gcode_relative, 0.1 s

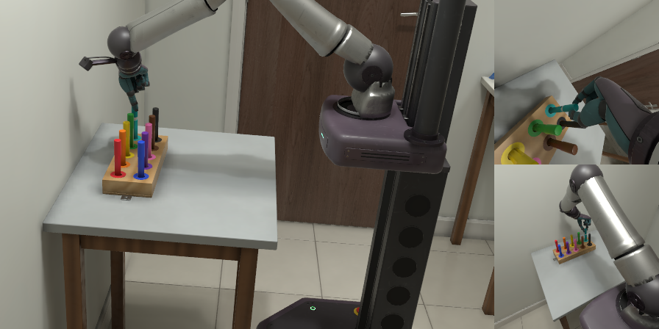R 642 -144 140, -23 -9 -97, 26 -97 2, 4, tips 15 33 125, 16 59 126, 7 45 63, -10 43 56, -22 42 51. Base. Camera 344 1515 790, -1 -90 -44, -100 -3 8

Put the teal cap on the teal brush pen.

G91 G1 X0.0 Y0.0 Z0.0 A0.0 B0.0 C0.0 S0.0
M100 (thumb) -1.0 -5.0 1.0
M100 (index) -1.0 5.0 1.0
